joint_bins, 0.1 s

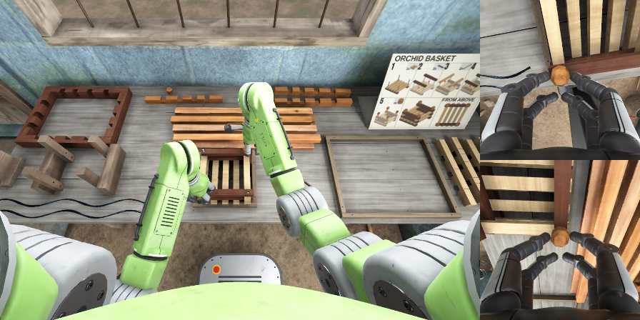R joints -20 10 30 70 125 141 141, 517 -42 912, 0 0 -100, 100 7 0, 29, tips 18 -22 147, 18 23 147, -18 11 144, -18 -11 144. L joints -14 -53 74 83 132 131 -135, 337 137 911, 0 0 -100, -18 -98 0, 29, tips 19 22 147, 18 -23 147, -18 -10 144, -18 10 144. Torso joints 782. Base. Head 0 62. Camera 97 1 1610, 47 0 -88, 0 -100 0

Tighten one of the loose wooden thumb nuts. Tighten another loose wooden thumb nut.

128 129 132 121 131 124 87 75 128 125 128 128 131 128 128 134 129 128 122 129 125 134 120 132 124 134 170 76 128 132 128 128 125 128 128 123 129 128 133 129 128 128 128 128 128 128
